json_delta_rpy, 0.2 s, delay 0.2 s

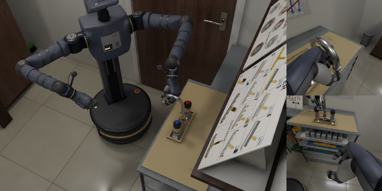R 458 -251 142, -23 44 -87, 88 47 0, 20, tips 15 22 124, 15 72 125, 6 43 74, -10 41 66, -21 39 59. L 668 103 167, 7 -57 -82, -99 -12 0, 11, tips 15 -28 125, 15 -64 126, 7 -44 74, -10 -40 66, -21 -39 59. Base. Camera 1636 -370 1556, -59 21 -77, 41 91 -7

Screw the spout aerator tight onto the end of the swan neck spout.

{"left": {"position": {"x": -0.8, "y": -0.8, "z": 0.2}, "rotation": {"roll": 0.0, "pitch": 0.1, "yaw": 12.7}, "grip": 0.00, "middle": {"middle_x": 0.1, "middle_y": -0.1, "middle_z": -2.5}, "ring": {"ring_x": 0.0, "ring_y": 0.1, "ring_z": -2.4}, "little": {"little_x": 0.0, "little_y": -1.1, "little_z": -2.2}}}
